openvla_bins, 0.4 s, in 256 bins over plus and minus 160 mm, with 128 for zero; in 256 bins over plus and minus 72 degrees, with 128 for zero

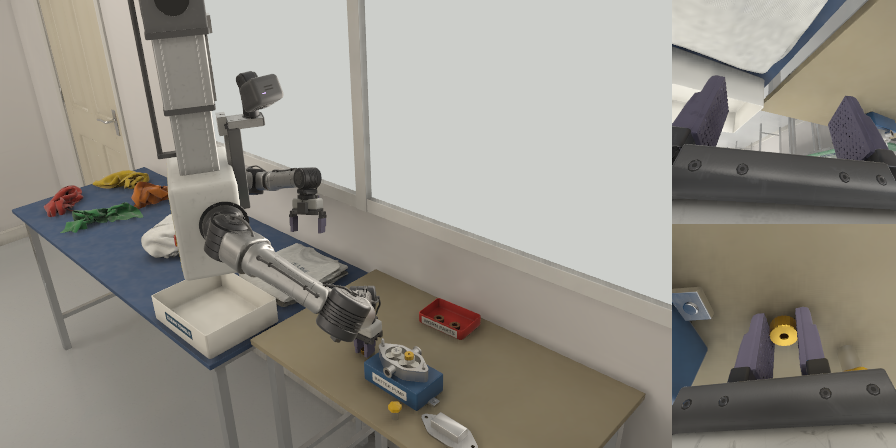R 84 363 1859, 6 89 45, -76 -25 60, 23. L -96 16 2185, 0 99 12, 91 5 -42, 94. Base. Camera 1173, -6 -89 -45

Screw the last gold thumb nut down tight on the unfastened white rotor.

126 87 106 128 125 127 33 128 128 128 128 128 128 255 128 128 128
